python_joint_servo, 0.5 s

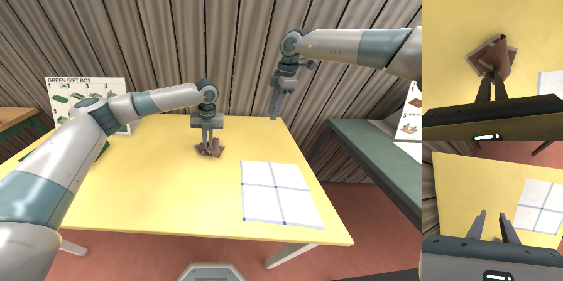R joints 117 36 -112 81 -68 88 -45, 682 -271 181, 0 0 -100, -100 8 0, 38. L joints 89 17 -84 92 89 -95 72, 610 13 54, 0 0 -100, -7 -100 0, 10. Torso joints 553. Base. Head 0 41. Camera 140 -1 506, 75 0 -66, 0 -100 0
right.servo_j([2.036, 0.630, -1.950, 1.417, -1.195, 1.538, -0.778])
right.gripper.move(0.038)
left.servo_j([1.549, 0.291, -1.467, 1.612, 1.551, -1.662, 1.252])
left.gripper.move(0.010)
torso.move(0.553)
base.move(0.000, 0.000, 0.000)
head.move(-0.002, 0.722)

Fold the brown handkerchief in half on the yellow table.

left.servo_j([1.525, 0.303, -1.477, 1.668, 1.533, -1.649, 1.295])
left.gripper.move(0.030)
head.move(-0.005, 0.722)
